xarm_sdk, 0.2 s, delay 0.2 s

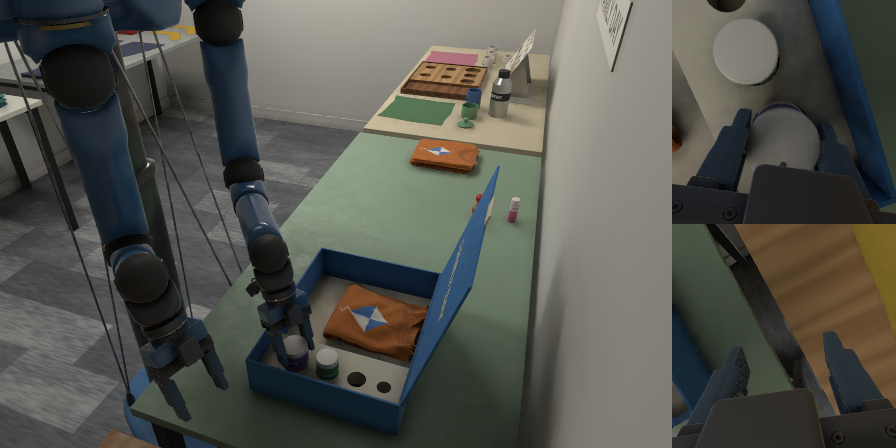R 388 -433 193, 39 -12 -91, -31 -95 0, 66. L 440 -197 80, 28 -16 -95, -50 -86 0, 56. Base. Camera 791 -850 881, -31 78 -55, 93 36 -1
right.set_servo_cartesian([388.4, -432.7, 192.9, -179.8, -24.1, -18.1])
right.set_gripper_position(599)
left.set_servo_cartesian([440.5, -196.5, 79.9, -179.8, -18.9, -30.4])
left.set_gripper_position(504)
base.move(0.0, 0.0, 0.0)

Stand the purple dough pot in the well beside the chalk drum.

right.set_servo_cartesian([388.3, -432.7, 193.0, -179.8, -24.1, -18.1])
left.set_servo_cartesian([440.7, -196.6, 62.2, -179.8, -18.9, -30.4])
left.set_gripper_position(459)
